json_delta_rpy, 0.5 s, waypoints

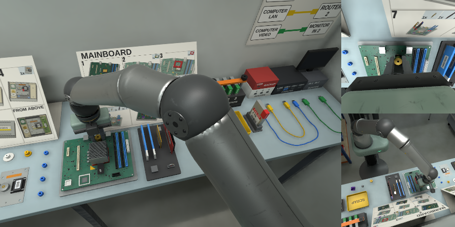R 557 372 52, 0 0 -100, 9 -100 0, 21. Base. Camera 135 258 668, 60 -20 -78, -24 -97 6

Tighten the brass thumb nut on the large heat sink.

{"arm": {"position": {"x": -1.6, "y": 0.1, "z": 0.5}, "rotation": {"roll": 0.1, "pitch": 0.0, "yaw": -61.0}, "grip": 0.13}, "base": {"forward": -0.4, "left": 0.0, "turn_left": 0.0}}
